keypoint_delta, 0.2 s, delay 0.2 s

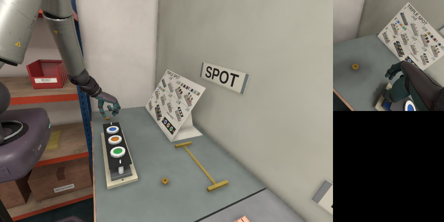R -268 374 711, -1 100 0, 79 1 61, 32, tips 15 24 124, 23 70 125, 6 70 125, -10 40 66, -21 39 59. Base. Camera 472, 3 43 90, 100 -7 0

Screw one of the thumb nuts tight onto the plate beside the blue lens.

R471518559499500496502500507t500499500i500500500m500500500r500500500l500500500 B500500500
